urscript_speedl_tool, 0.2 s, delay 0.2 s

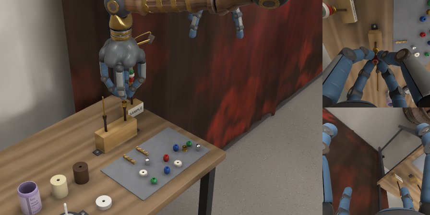R 187 574 1402, 0 100 0, -73 0 -68, 195, tips 0 -110 179, 109 0 179, 0 109 179, -109 0 179. L -111 685 1134, 0 100 0, 100 0 -7, 13, tips 0 16 179, 19 0 179, 0 -17 179, -15 0 179. Camera 852, 0 55 84, 100 0 0

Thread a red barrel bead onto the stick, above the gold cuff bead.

speedl(in_tool([0.000, 0.000, 0.000, 0.00, 0.00, 0.00]), a=5) # right
rq_move(0) # right
set_thumb([0.000, 0.000, 0.000]) # right
set_index([0.000, 0.000, 0.000]) # right
set_middle([0.000, 0.000, 0.000]) # right
set_ring([0.000, 0.000, 0.000]) # right
speedl(in_tool([0.001, 0.000, 0.016, 0.00, 0.00, 0.00]), a=5) # left
rq_move(255) # left
set_thumb([0.000, 0.000, 0.000]) # left
set_index([0.000, 0.000, 0.000]) # left
set_middle([0.000, 0.000, 0.000]) # left
set_ring([0.000, 0.000, 0.000]) # left
